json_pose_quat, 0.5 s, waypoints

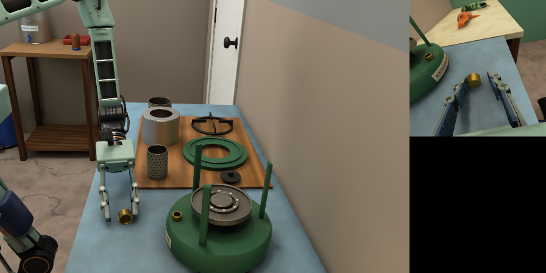R 409 -88 25, 15 -85 -50, -98 -18 0, 49. Base. Camera 497 -784 568, 13 89 -44, 99 -11 7
{"arm": {"position": [0.409, -0.088, 0.025], "rotation": [0.320, 0.667, -0.554, 0.382], "gripper": 0.049}, "base": [0.000, 0.000, 0.000]}

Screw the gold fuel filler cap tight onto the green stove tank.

{"arm": {"position": [0.409, -0.089, 0.025], "rotation": [0.320, 0.668, -0.554, 0.381], "gripper": 0.023}}
